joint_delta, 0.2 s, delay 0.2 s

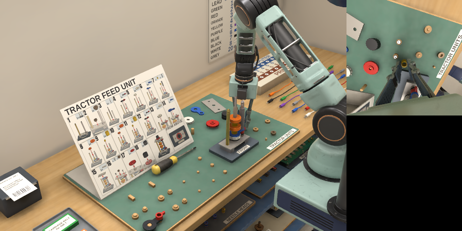R joints -5 44 -37 107 39 43 6, 468 -185 843, 0 1 -100, -86 -50 0, 20. Torso joints 352. Base. Camera -379 981 1748, 62 -60 -52, -71 -70 -4

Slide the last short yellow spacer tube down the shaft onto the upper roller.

R483487477502497519507480
